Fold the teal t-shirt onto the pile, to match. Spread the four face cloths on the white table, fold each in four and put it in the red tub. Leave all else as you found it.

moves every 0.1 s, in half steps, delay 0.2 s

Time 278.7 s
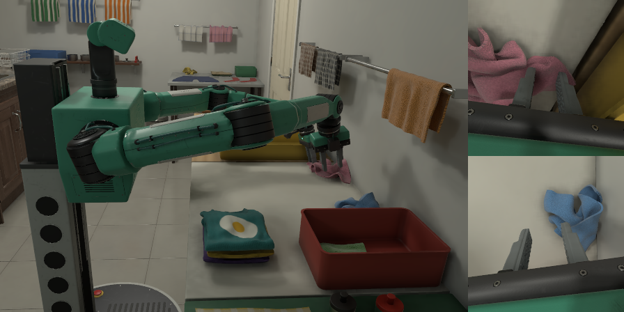C520 R583618539523596517596475511040e510561459 L590655647527596489481517597028e482589661

L499504498
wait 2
L499504498500500500493
hold
L499504498500500500493
hold
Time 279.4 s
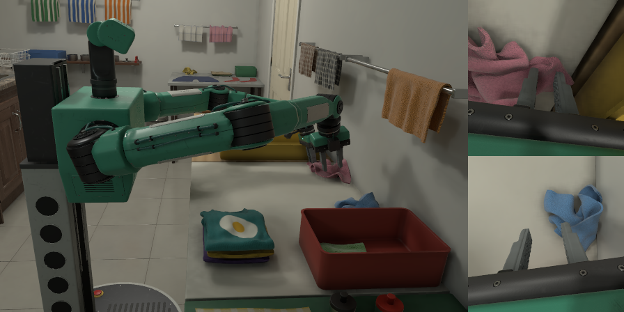C520 R583619539523596517596475511040e510561459 L590655647527596489481517597021e483589660

L498506500500500500494
hold
L498504500500500500497
hold
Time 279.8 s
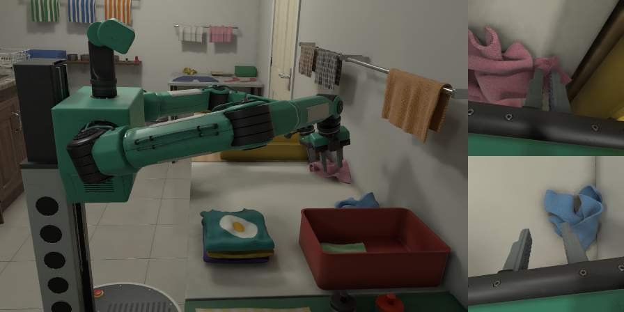C520 R583618539523596517596475511040e510561459 L590655647527595488481518597008e483589660

L497506497500500500497
hold
hold
L499506498500502500504
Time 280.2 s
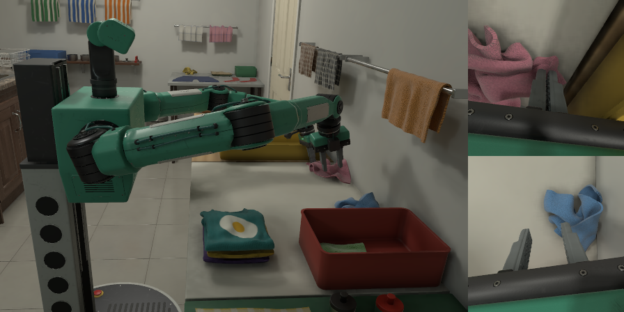C520 R583618539523596517596475511040e510561459 L590655647527595488481518597002e482589660

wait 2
L496504499
hold
L499506498
hold
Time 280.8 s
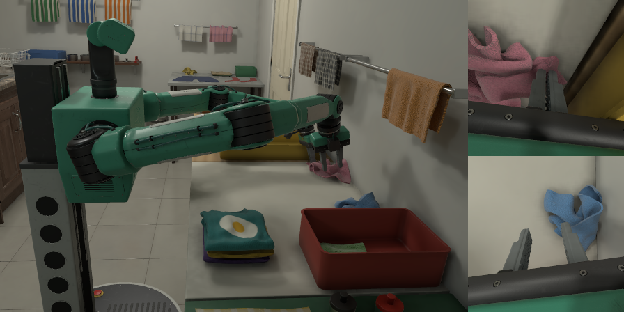C520 R583619539523596517596475511040e510561459 L590655647527595488481518597002e482589660

hold
hold
R492498500504500501500 L493494494502496500500
R481496501508498502500 L486480488500492502500
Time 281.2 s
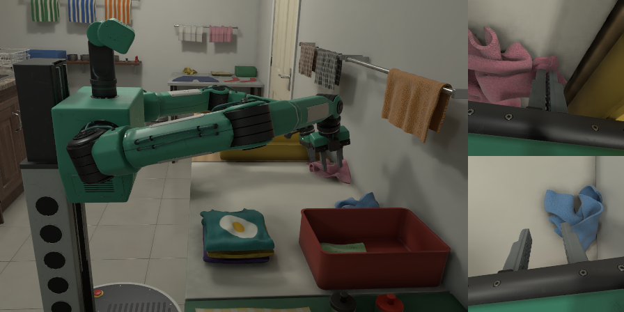C520 R583618539523596517596475511040e510561459 L590655647527595488481518597002e483589660

R473494501512496503500 L482462481500490502500
R466490504516496504500 L477446478500488502500
R462492505519496507500 L473438475500484502500
R461494509519496507500 L470436474499482504500
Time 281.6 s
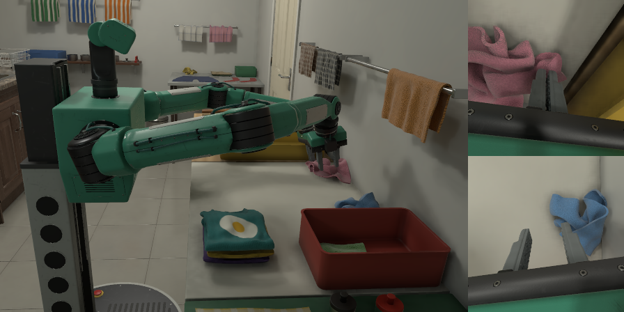C520 R578618540521595525597476511040e509562454 L587649644527596490474517595002e480584663

R465496510519496507500 L470436472495480503500
R466496512521496507500 L470436472492478500500
R467498514521496505500 L468436473490476498500
R469498517519496505500 L466438471488474497500
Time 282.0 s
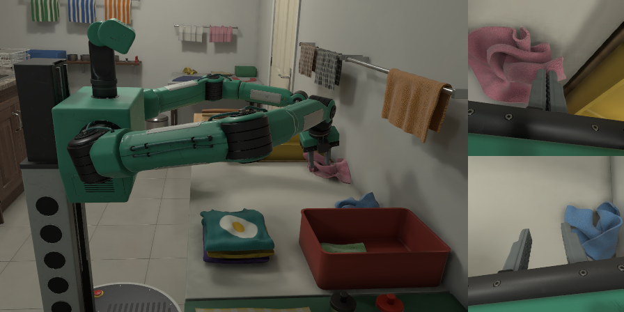C520 R571617543515591539597480510040e508566446 L582636639527596491460520589002e476577667

R470498519519496505500 L464438470486472497500e477468517
R473498518521496507500 L464440470486472497500
R472498520521496507500 L464440472486472497500
R472498520521496505500 L464440470488472497500
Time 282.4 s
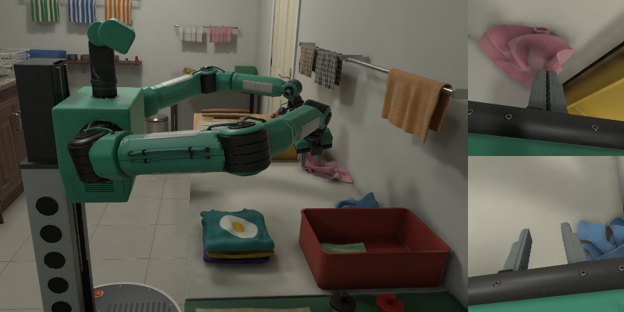C520 R565617547510585552598482510040e507571441 L575623633532594489444528578002e469570672

R474498522519496505500 L466442473488472497500
R476498521519496507500 L466442471486474497500
R478498521519498505500 L466442473484474496500
R479500519517498504500 L466444473484474496500
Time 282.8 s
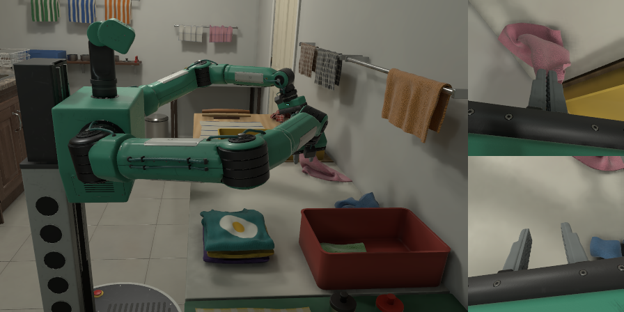C520 R560617552504577564598485511040e507577438 L568611627537592488430536561002e464565676

R480498522517498504500 L466444473484474496500
R480500522517498504500 L468446473483474496500e480478507
R481498520516498504500e502522500 L468448473481474495500
R482500520516498504500e502526500 L468446473481474495500
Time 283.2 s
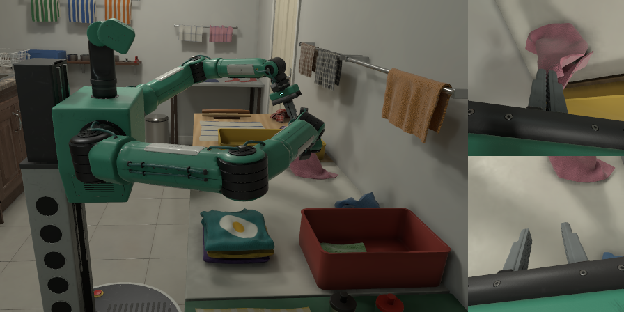C520 R556617557501568573599487510040e507583437 L561599621543589485421545542002e458560678

R484500521516498504500e503530503 L468448473483476496500
R482502520516498504500e503532505 L470448472483476496500
R484500521516498504500e503532503 L470450474483476496500
R486500521517498504500e503536505 L469452476483476496500e494494500
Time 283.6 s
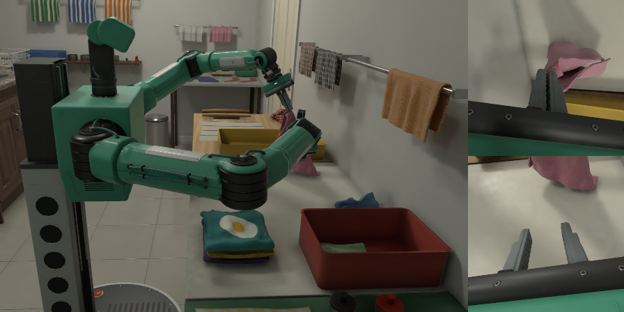C520 R552618561498559580599489510040e507587436 L555588616549585482417552520002e453556680

R487496519516498502500 L471450474483476494500e487482503
R487504517514498503500 L473460477485478494500e487484501
R492500515512498503500 L478464482486482497500e490486499
R495500511508500502500 L483476487490488498500
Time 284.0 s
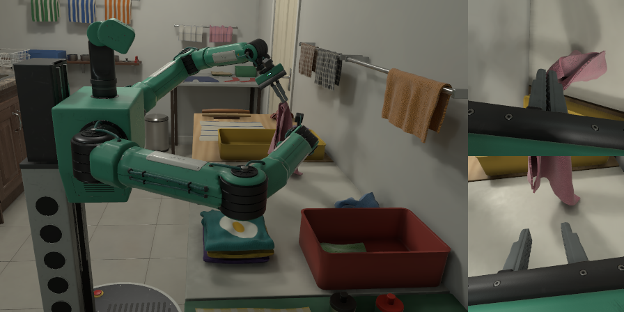C520 R550618566495550586599491511040e507594437 L549579611556581481418557499002e450553681

R497500505504500501500 L492488492494494499500
hold
hold
hold
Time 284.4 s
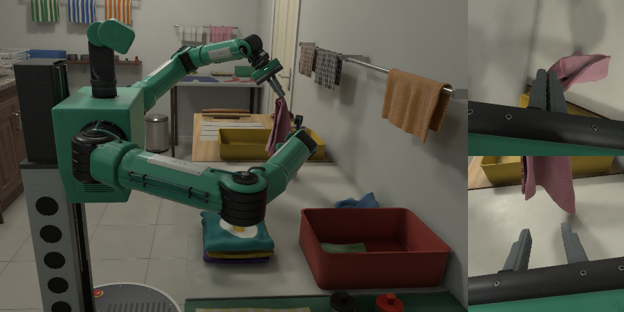C520 R549618567495547588599491511040e507596438 L547576609558579480418557491002e448552681

hold
hold
hold
hold
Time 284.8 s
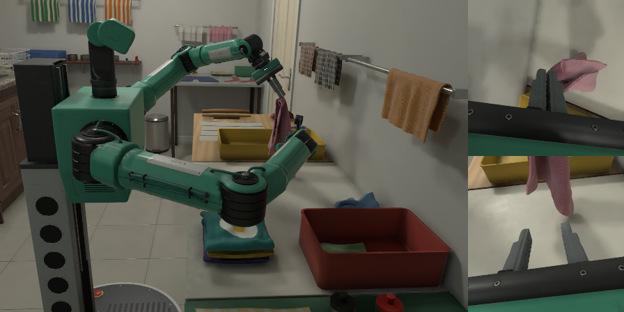C520 R549618567495547588599491511040e507596438 L547576609558579480418557491002e448552681

hold
hold
hold
hold
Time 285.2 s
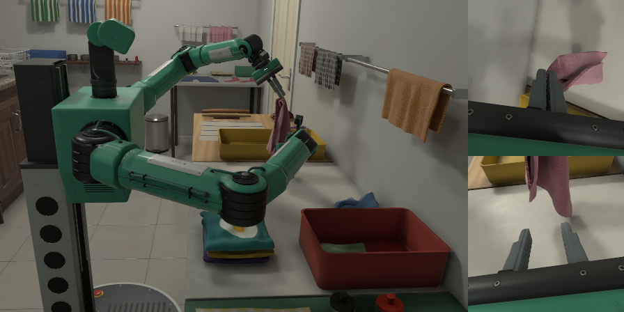C520 R549618567495547588599491511040e507596438 L547576609558579480418557491002e448552681

hold
hold
hold
hold
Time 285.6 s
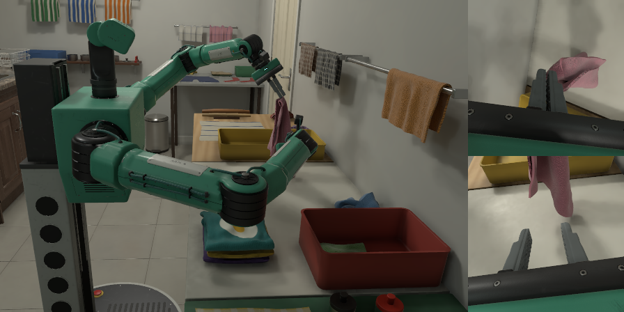C520 R549618567495547588599491511040e507596438 L547576609558579480418557491002e448552681

hold
hold
hold
hold
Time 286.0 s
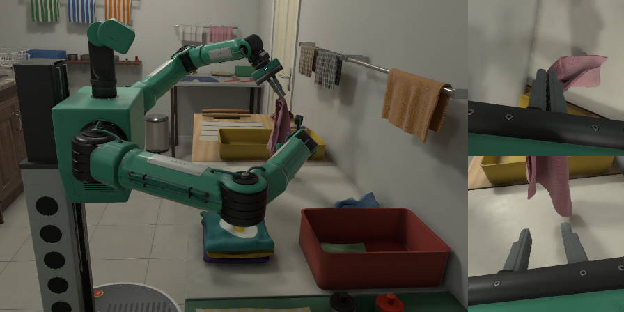C520 R549618567495547588599491511040e507596438 L547576609558579480418557491002e448552681

hold
hold
hold
hold
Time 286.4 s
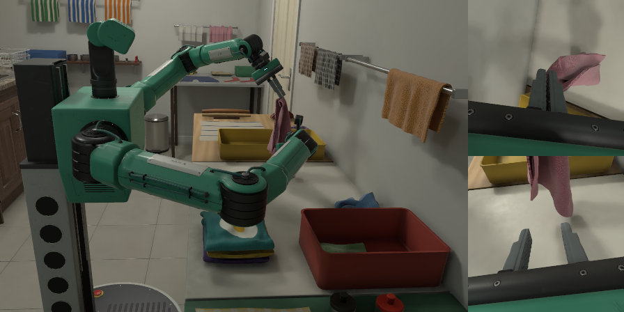C520 R549618567495547588599491511040e507596438 L547576609558579480418557491002e448552681

hold
hold
hold
hold
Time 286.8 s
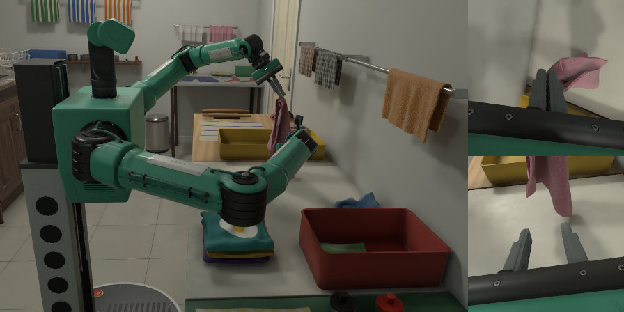C520 R549618567495547588599491511040e507596438 L547576609558579480418557491002e448552681

hold
hold
hold
hold
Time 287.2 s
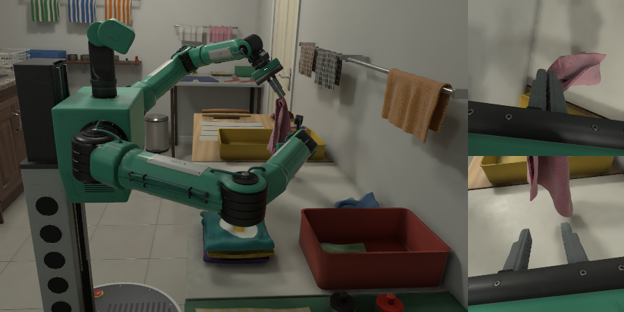C520 R549618567495547588599491511040e507596438 L547576609558579480418557491002e448552681

hold
hold
hold
hold
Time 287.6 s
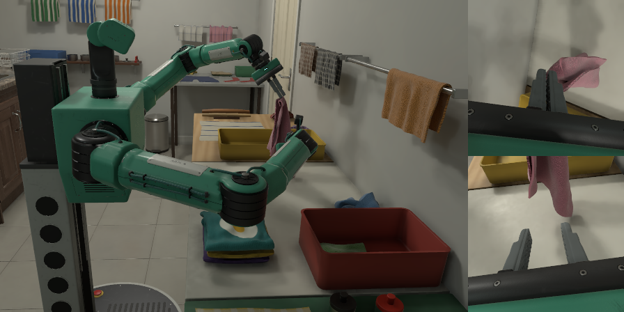C520 R549618567495547588599491511040e507596438 L547576609558579480418557491002e448552681

hold
hold
hold
hold
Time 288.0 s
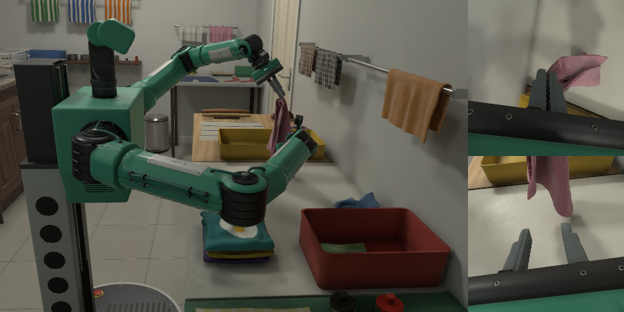C520 R549618567495547588599491511040e507596438 L547576609558579480418557491002e448552681

hold
hold
hold
hold
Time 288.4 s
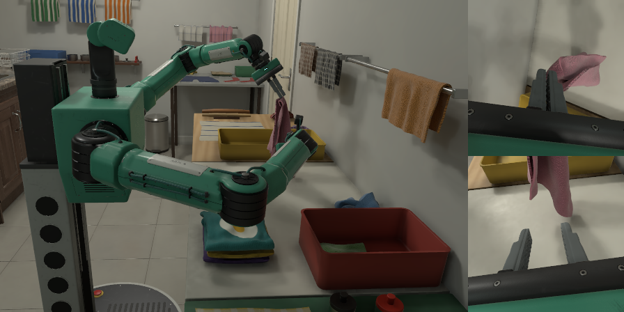C520 R549618567495547588599491511040e507596438 L547576609558579480418557491002e448552681

hold
hold
hold
hold
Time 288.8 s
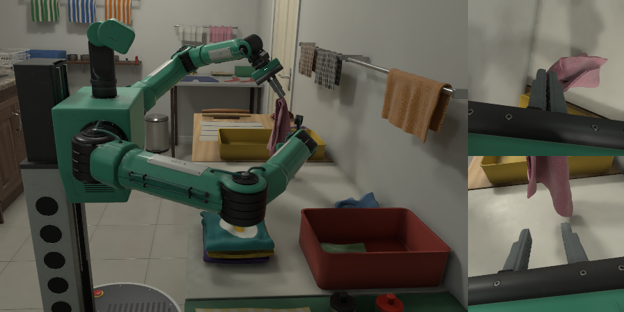C520 R549618567495547588599491511040e507596438 L547576609558579480418557491002e448552681

hold
hold
hold
hold
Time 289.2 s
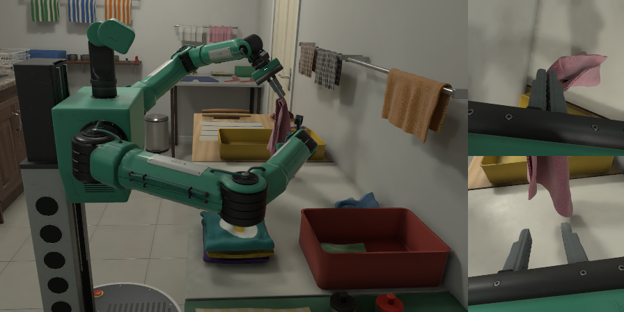C520 R549618567495547588599491511040e507596438 L547576609558579480418557491002e448552681

hold
hold
hold
hold
hold
